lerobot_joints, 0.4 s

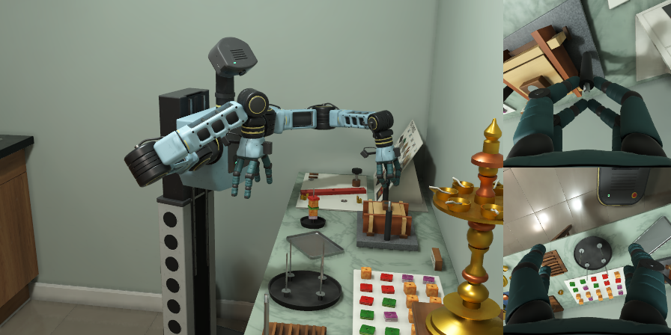R joints 134 84 -98 125 -64 116 137, 320 -328 294, 0 0 -100, 0 100 0, 112, tips 19 -66 131, 19 66 131, -19 66 131, -19 -66 131. L joints 82 62 -75 98 -100 86 120, 540 306 147, 24 -2 -97, 10 99 1, 14, tips 18 14 131, 19 -16 131, -19 -6 127, -19 7 128. Torso joints 646. Base. Camera 969 -1607 776, -44 85 -29, 89 45 0
{"right_j1.pos": 133.5, "right_j2.pos": 83.7, "right_j3.pos": -97.5, "right_j4.pos": 124.7, "right_j5.pos": -64.0, "right_j6.pos": 115.9, "right_j7.pos": 136.8, "right_grip.pos": 100, "right_thumb_x.pos": 18.6, "right_thumb_y.pos": -65.9, "right_thumb_z.pos": 131.1, "right_index_x.pos": 18.6, "right_index_y.pos": 65.7, "right_index_z.pos": 131.2, "right_middle_x.pos": -18.6, "right_middle_y.pos": 65.7, "right_middle_z.pos": 131.2, "right_ring_x.pos": -18.6, "right_ring_y.pos": -65.7, "right_ring_z.pos": 131.2, "left_j1.pos": 82.0, "left_j2.pos": 61.6, "left_j3.pos": -75.2, "left_j4.pos": 98.3, "left_j5.pos": -100.1, "left_j6.pos": 86.2, "left_j7.pos": 119.9, "left_grip.pos": 13, "left_thumb_x.pos": 18.4, "left_thumb_y.pos": 14.4, "left_thumb_z.pos": 130.9, "left_index_x.pos": 18.6, "left_index_y.pos": -16.3, "left_index_z.pos": 131.1, "left_middle_x.pos": -18.6, "left_middle_y.pos": -5.8, "left_middle_z.pos": 127.5, "left_ring_x.pos": -18.6, "left_ring_y.pos": 7.5, "left_ring_z.pos": 127.7, "t1.pos": 646.1, "forward.pos": 0.0, "left.pos": 0.0, "turn_left.pos": 0.0}

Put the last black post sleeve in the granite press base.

{"right_j1.pos": 133.5, "right_j2.pos": 83.7, "right_j3.pos": -97.5, "right_j4.pos": 124.7, "right_j5.pos": -64.0, "right_j6.pos": 115.9, "right_j7.pos": 136.8, "right_grip.pos": 100, "right_thumb_x.pos": 18.6, "right_thumb_y.pos": -65.8, "right_thumb_z.pos": 131.2, "right_index_x.pos": 18.6, "right_index_y.pos": 65.7, "right_index_z.pos": 131.2, "right_middle_x.pos": -18.6, "right_middle_y.pos": 65.7, "right_middle_z.pos": 131.2, "right_ring_x.pos": -18.6, "right_ring_y.pos": -65.7, "right_ring_z.pos": 131.2, "left_j1.pos": 79.5, "left_j2.pos": 61.9, "left_j3.pos": -76.1, "left_j4.pos": 98.6, "left_j5.pos": -101.6, "left_j6.pos": 83.2, "left_j7.pos": 120.3, "left_grip.pos": 0, "left_thumb_x.pos": 18.5, "left_thumb_y.pos": 5.8, "left_thumb_z.pos": 127.8, "left_index_x.pos": 18.6, "left_index_y.pos": -1.5, "left_index_z.pos": 125.4, "left_middle_x.pos": -18.6, "left_middle_y.pos": -2.7, "left_middle_z.pos": 125.9, "left_ring_x.pos": -18.6, "left_ring_y.pos": 4.3, "left_ring_z.pos": 126.2, "t1.pos": 646.1, "forward.pos": 0.0, "left.pos": 0.0, "turn_left.pos": 0.0}
